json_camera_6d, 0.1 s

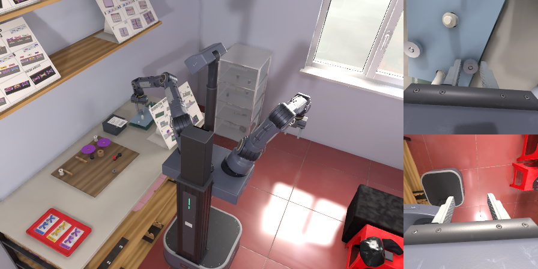R 506 -3 1807, -4 77 64, 89 32 -33, 62. L -445 -178 2352, -4 77 64, -99 -13 10, 35. Base. Camera 1441, 4 -77 -64
{"right": {"position": [0.506, -0.003, 1.807], "rotation": [0.463, -0.554, 0.691, 0.885, 0.325, -0.333], "gripper": 0.062}, "left": {"position": [-0.445, -0.178, 2.352], "rotation": [-0.161, 0.625, -0.764, -0.986, -0.131, 0.101], "gripper": 0.035}, "base": [0.000, 0.000, 0.000]}

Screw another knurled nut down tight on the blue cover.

{"right": {"position": [0.506, -0.003, 1.808], "rotation": [0.464, -0.555, 0.691, 0.885, 0.325, -0.333], "gripper": 0.062}, "left": {"position": [-0.444, -0.177, 2.352], "rotation": [-0.124, 0.632, -0.765, -0.991, -0.113, 0.068], "gripper": 0.019}, "base": [0.000, 0.000, 0.000]}
